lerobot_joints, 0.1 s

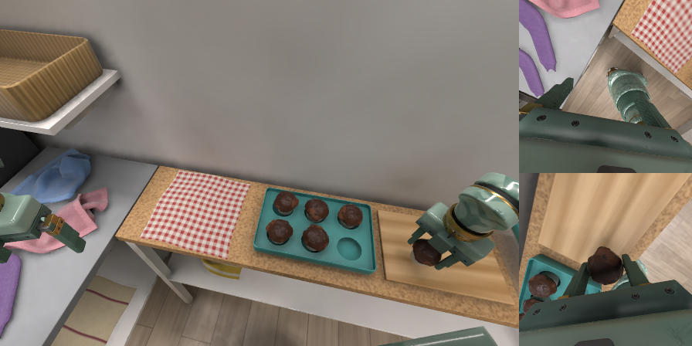R joints 84 88 -117 122 -132 69 -93, 286 -419 85, 1 0 -100, -91 -41 -1, 58. L joints -29 126 12 130 114 -60 68, 342 330 225, 0 0 -100, 0 -100 0, 110. Torso joints 390. Base. Head -8 50. Camera 125 -11 623, 64 -9 -77, -15 -99 0
{"right_j1.pos": 84.5, "right_j2.pos": 88.2, "right_j3.pos": -117.3, "right_j4.pos": 122.0, "right_j5.pos": -132.0, "right_j6.pos": 69.2, "right_j7.pos": -93.1, "right_grip.pos": 53, "left_j1.pos": -29.2, "left_j2.pos": 126.0, "left_j3.pos": 11.9, "left_j4.pos": 130.0, "left_j5.pos": 114.2, "left_j6.pos": -60.0, "left_j7.pos": 68.0, "left_grip.pos": 100, "t1.pos": 390.1, "forward.pos": 0.0, "left.pos": 0.0, "turn_left.pos": 0.0, "pan.pos": -8.4, "tilt.pos": 50.0}

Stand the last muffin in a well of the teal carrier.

{"right_j1.pos": 83.4, "right_j2.pos": 80.1, "right_j3.pos": -115.9, "right_j4.pos": 123.9, "right_j5.pos": -134.6, "right_j6.pos": 71.4, "right_j7.pos": -83.5, "right_grip.pos": 51, "left_j1.pos": -29.1, "left_j2.pos": 125.9, "left_j3.pos": 11.8, "left_j4.pos": 130.0, "left_j5.pos": 114.2, "left_j6.pos": -60.0, "left_j7.pos": 67.9, "left_grip.pos": 100, "t1.pos": 390.1, "forward.pos": 0.2, "left.pos": 0.1, "turn_left.pos": 0.0, "pan.pos": -8.4, "tilt.pos": 50.0}
